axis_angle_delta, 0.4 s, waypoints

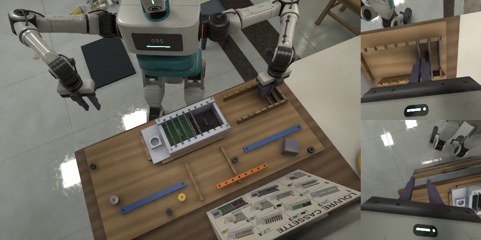R 391 -269 151, 0 0 -100, -13 99 0, 40. L 219 479 52, -1 1 -100, -48 88 1, 4. Base. Camera 843 216 1006, -43 -11 -89, -10 99 -7

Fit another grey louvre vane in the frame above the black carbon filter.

right position: 0.0 0.0 0.0
left position: 0.3 -0.5 6.4; gripper: 0.0
base: 0.0 0.0 0.0
